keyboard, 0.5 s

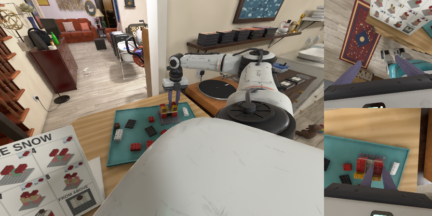R 70 449 567, 0 100 0, 98 0 20, 30. L -301 150 -210, 0 100 0, 50 0 87, 128. Base. Head -60 40. Camera 532, 0 65 76, 100 0 0

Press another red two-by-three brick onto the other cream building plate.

R> f12 x10
